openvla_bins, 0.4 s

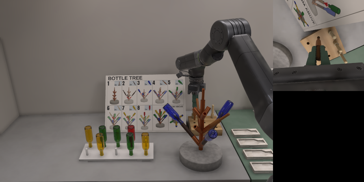R 294 66 1331, 5 92 38, 46 -36 81, 9. Base. Camera 712, -5 -93 -37

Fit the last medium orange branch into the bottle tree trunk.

121 117 118 129 129 126 1 128 128 128
